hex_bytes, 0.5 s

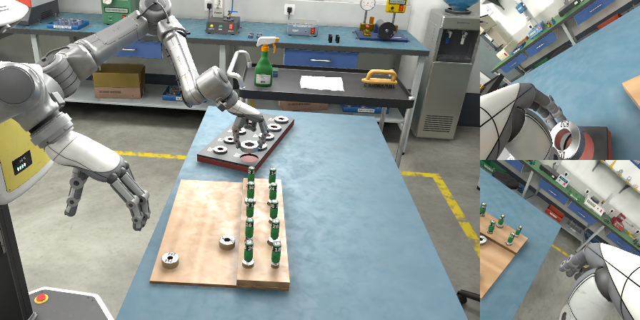R -207 432 638, 0 100 0, 99 0 -15, 104, tips 9 -10 133, 25 112 135, 7 113 135, -11 113 131. L 52 616 1309, 4 100 1, -97 4 -23, 50, tips 13 -16 134, 26 -82 136, 7 -82 135, -11 -47 60. Base. Camera 694, 2 46 89, 100 -3 0

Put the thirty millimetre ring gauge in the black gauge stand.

7F980480480080080000080080080080080080080080080080080080080480580C7F87F880FA83800800800800800800800800800800800800800800800
